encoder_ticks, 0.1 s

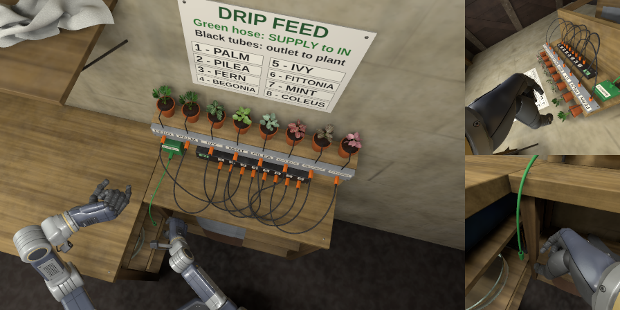R joints -36 39 -25 60 -5 -51 74, 494 267 638, 0 54 -84, 100 2 1, 14, tips 15 26 125, 15 67 125, 6 44 74, -10 40 66, -21 39 60. L joints 58 76 -17 95 92 -86 -91, 512 324 1122, 97 1 -26, -1 100 0, 32, tips 15 -14 124, 15 -79 125, 6 -44 74, -10 -40 66, -22 -39 60. Torso joints 377. Base. Camera 345 -47 1985, 36 9 -93, 25 -97 1
1638,2489,1763,2735,1993,1463,2888,14,15,26,125,15,67,125,6,44,74,-10,40,66,-21,39,60,2713,2910,1854,3124,3100,1073,1007,32,15,-14,124,15,-79,125,6,-44,74,-10,-40,66,-22,-39,60,377,0,0,2048

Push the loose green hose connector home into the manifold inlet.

1609,2522,1771,2634,1978,1524,2936,14,15,26,124,15,67,125,6,44,74,-10,40,66,-21,39,59,2713,2910,1855,3125,3101,1073,1008,32,15,-14,124,15,-79,125,6,-44,74,-10,-40,66,-21,-39,59,377,0,0,2048
